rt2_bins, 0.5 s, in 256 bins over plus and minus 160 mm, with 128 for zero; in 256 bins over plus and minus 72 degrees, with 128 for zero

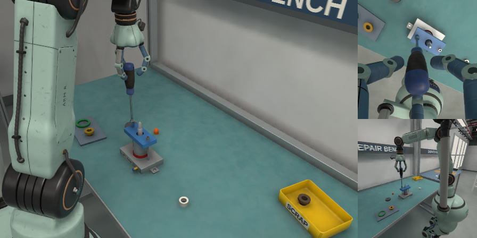R 345 238 1175, 0 -1 -100, -6 -100 1, 43, tips 0 -29 146, 25 15 146, -26 15 146. Base. Camera -145 -513 1591, 57 61 -55, 74 -67 3

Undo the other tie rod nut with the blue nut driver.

0 128 128 128 128 128 116 185 128 132 128 125 126 128 132 126 128 128 128 128
